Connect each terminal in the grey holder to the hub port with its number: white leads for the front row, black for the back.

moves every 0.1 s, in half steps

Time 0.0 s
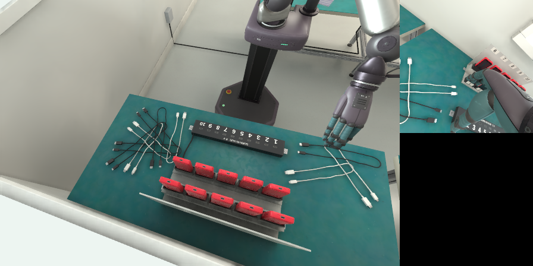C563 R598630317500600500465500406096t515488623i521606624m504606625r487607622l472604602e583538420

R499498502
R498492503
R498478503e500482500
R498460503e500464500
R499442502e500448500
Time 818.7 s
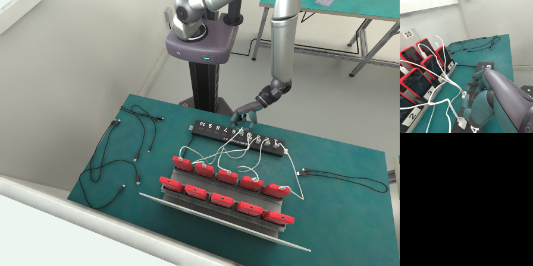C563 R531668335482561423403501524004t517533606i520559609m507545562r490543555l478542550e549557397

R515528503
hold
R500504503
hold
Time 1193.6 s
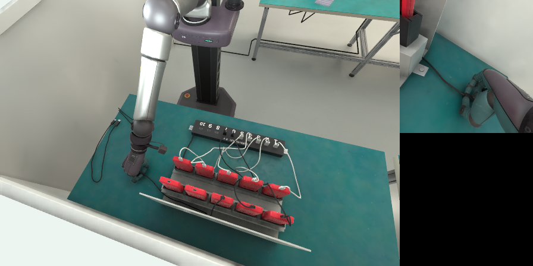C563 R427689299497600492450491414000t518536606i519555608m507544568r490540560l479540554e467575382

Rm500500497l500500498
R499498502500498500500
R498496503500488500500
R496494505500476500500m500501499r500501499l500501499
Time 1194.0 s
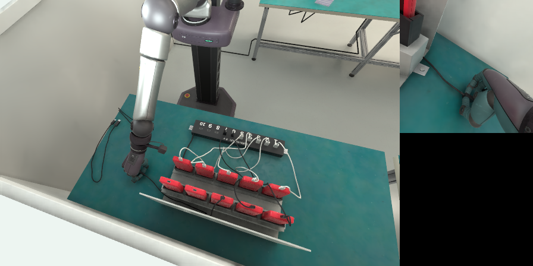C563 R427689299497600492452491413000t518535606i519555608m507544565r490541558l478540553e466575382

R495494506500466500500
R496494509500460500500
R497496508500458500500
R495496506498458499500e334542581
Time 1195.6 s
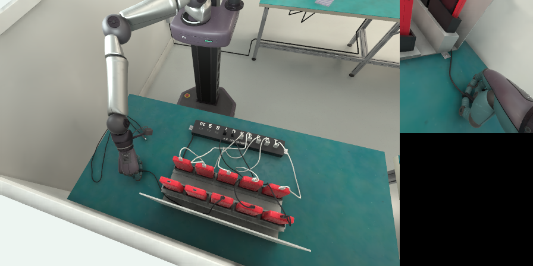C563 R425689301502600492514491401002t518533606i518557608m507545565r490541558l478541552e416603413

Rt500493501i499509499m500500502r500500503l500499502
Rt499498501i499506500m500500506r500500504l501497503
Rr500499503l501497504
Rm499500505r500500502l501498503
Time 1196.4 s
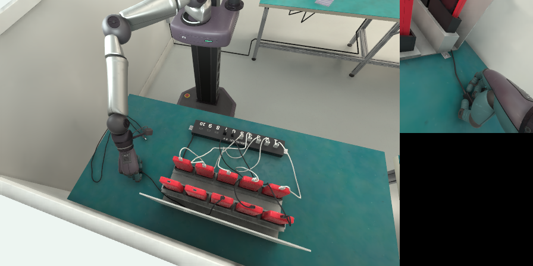C563 R425689301503600492514491401009t517530606i518564608m506544574r490541564l479538558e416603413

Rr500500502
Rl500501501
hold
hold
R502498501
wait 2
R502498501500516500500
R502498501500530500500
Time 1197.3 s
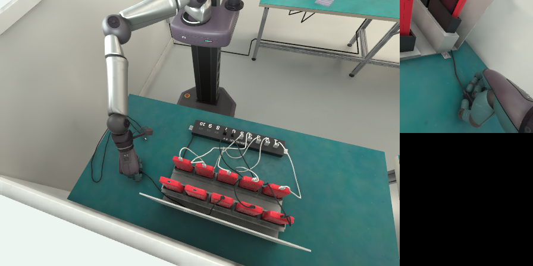C563 R425689301502600492512491401009t517530606i518564608m506544574r490541565l478539559e416602412

R500500503500544500500
R501500506500548500500
R498498506500550500500e610380412
R498498506501548498500t501500501
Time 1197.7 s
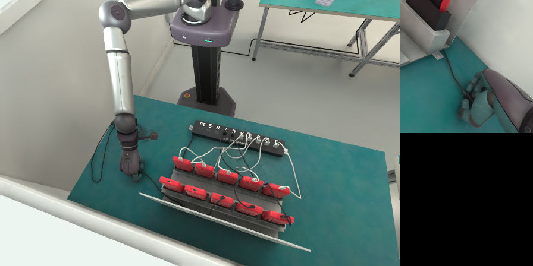C563 R425689301500600492489492401008t517531605i518564608m506544574r490541565l478539559e426585403

R498498506501548498500
R496496505498548499500t501499502
R496492502497542500500
Ri500499500
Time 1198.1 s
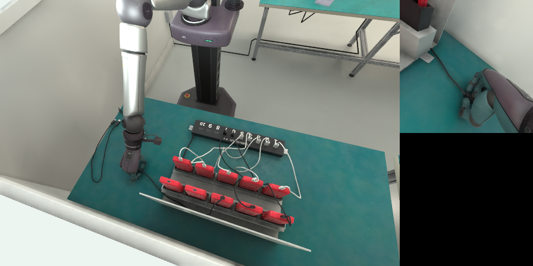C563 R425689302500600492466492406006t517533605i518564608m506544574r490541565l478539559e451574388

Rt501502502i501495500
Rt500504500
Ri501495500
Ri500495500
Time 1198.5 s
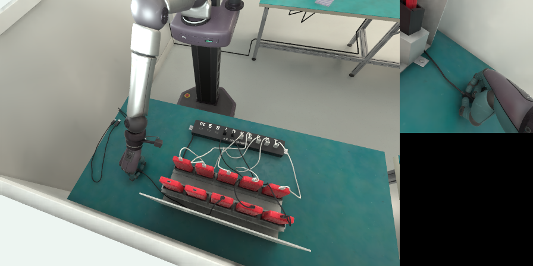C563 R424688301499600491460491409001t517535607i519559608m506544574r490541565l478539559e459573385

Rt500501500i500495500
Rt500496500i500495500
Rt500499499i500499499
Rt501503498i501498498m500500498r500500499l501500499
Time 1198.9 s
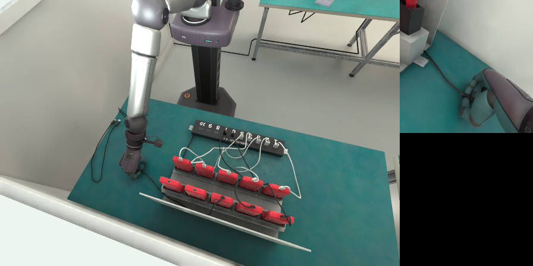C563 R424689301498600491460491409001t517533606i519555608m506544574r490541565l478539559e459573385

Rt501506497i501496496m500500497r500500497l501500497
Rm500500497
Rt501505498i501495498m500500497r500500497l501500497
Rt500505498m500500497r500500497l501501498
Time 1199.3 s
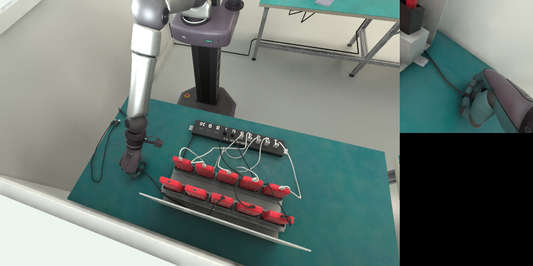C563 R424689302498600491460491409000t518535605i519555607m506544570r490541562l479539556e459573385

Rm500500497l500501498
Rt500506498i500494498m500500497r500500497l500500498
Rm500500497l500500498
Ri501494497m500500497r500501497l500501498
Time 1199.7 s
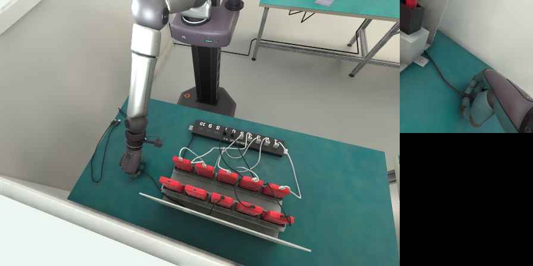C563 R424689301498600491460491409000t517535606i519554608m506544566r491541559l479540553e459573385

hold
Rm500501498l500501499
Rm500501498r499501499l500501499
hold
R500500503
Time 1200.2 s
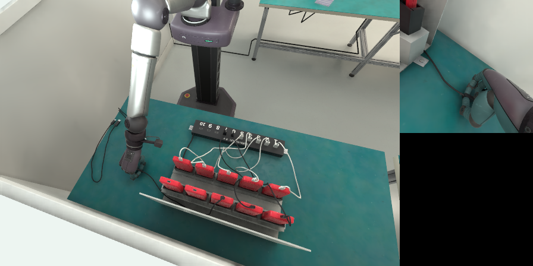C563 R424689301498600491460491409000t517535606i519554608m506545563r490542557l478541551e459573385

hold
hold
R492498511
R482496521e484492508
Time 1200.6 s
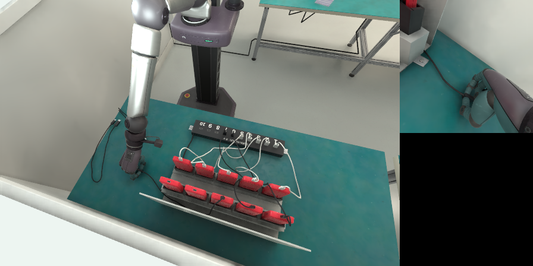C563 R424689302498600491460491409000t517535606i519554608m506545563r490542557l478542551e459573385

R473496530
R471496533
R469496532
R472498531
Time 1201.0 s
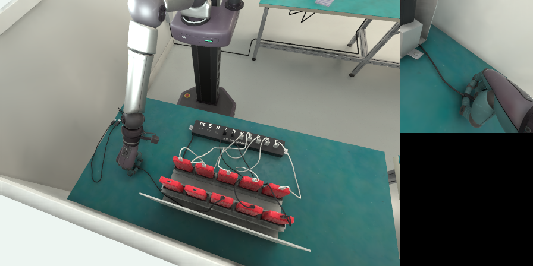C563 R420688306498600491460491409000t517535606i519554608m506545563r490542557l478542551e457571386

R469500532
R472502531
R477502525
hold
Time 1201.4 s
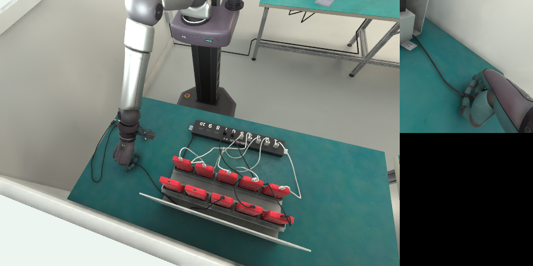C563 R415689310498600491460491409000t517535606i519554608m506545563r490542557l478542551e455571387

hold
hold
hold
R502500504506496512500t502505498i501496498r500501499
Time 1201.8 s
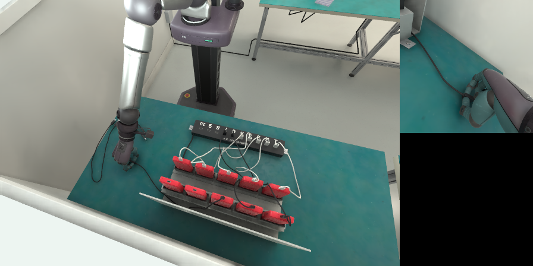C563 R415689311498600491460491409000t517535606i519554608m506545563r490542557l478542551e455570387

R502500504511490526500
R505500504516484536500t501504498i500497498
R503500502515482541500m500500501r500500501
R503500502515480543500t500503499i500497499m500500502l500500501
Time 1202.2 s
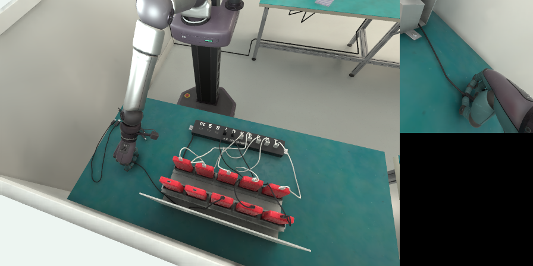C563 R415689311485599497467492406000t518536606i519555608m506545563r490543556l478542551e466572383

R502500501512480544500t500502499r500499502l500499502
R502498501511480545500m500500502
R502498501510480547500m500499502r500499502
R502498501508482546500i500497499l501500501
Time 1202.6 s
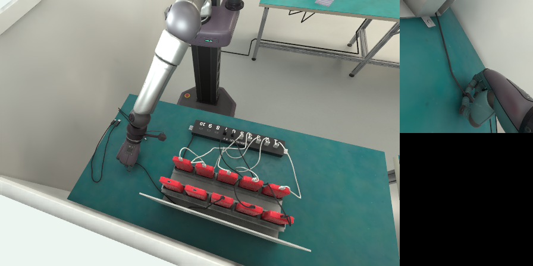C563 R414688311463593500478492403000t518536606i519555608m506544566r490542559l478541553e485580379

R502498501507484548500m500500502
R502498501506490546500r500500501
R502498501506496546500
R502498501506500546500t500502500l500500501
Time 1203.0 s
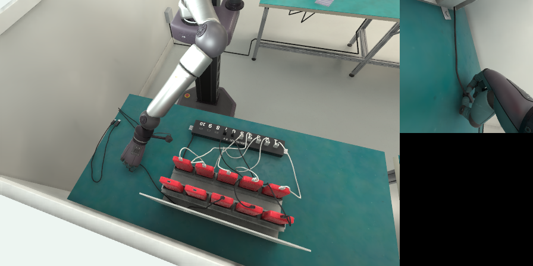C563 R413688312442582501487492401000t518536606i519555608m506544567r490541560l479541554e504595378

R503498500504502545500
R503498500504502535500
hold
hold
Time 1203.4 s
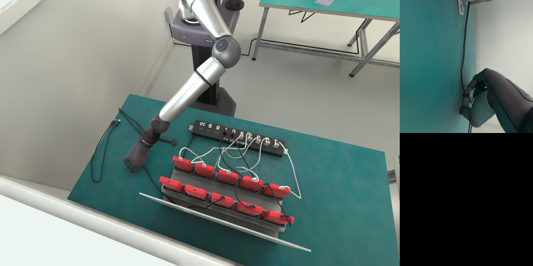C563 R413687311428569504487492401000t518535606i519555608m506544567r490542560l478541555e515609382

R499500502
hold
hold
hold
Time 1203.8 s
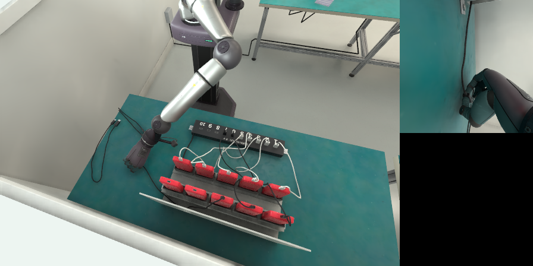C563 R413687311427568504487492401000t518535606i519555608m506544567r490542560l478541555e516610382

hold
hold
R497500500
hold
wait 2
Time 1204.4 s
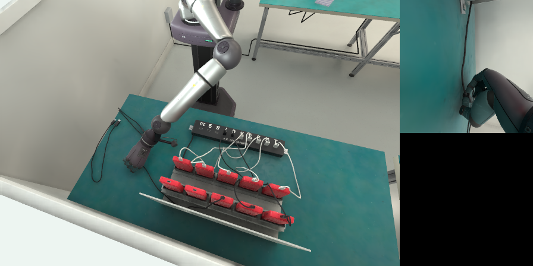C563 R413687311427568504487492401000t518535606i519555608m506544567r490542560l478541555e515610382

Rt500504498i501496497m500500501r500500501
R499494502t501510495i502490494
R493470502498500496500t502516491i503485490m500500499r500500499l501500499
R488442503498498493500t503519489i504483488m500500497r500501497l500500498
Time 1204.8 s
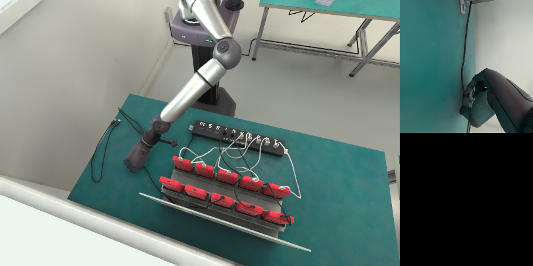C563 R413687311427568504487492401000t517536606i519554608m506544568r490541561l478541555e515610382

R479414505497498490500t503519488i504482487
R475398507498498486500m500500497r500501497l500501498
R468382509499500482500m500501498l500501498e430328493
R465368511498502476500m500501498
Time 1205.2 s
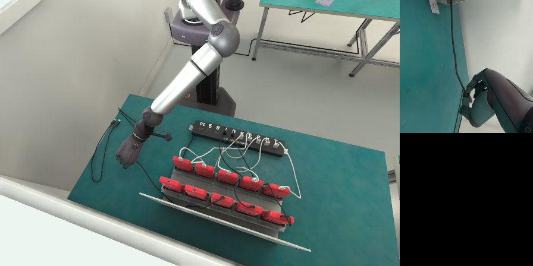C563 R410673311431572502488491401000t518536606i519554608m506544564r490543557l478542552e510592380

R459356515499502472500
R459350515497502470500
R461352513497502470500
R466352510496502472500
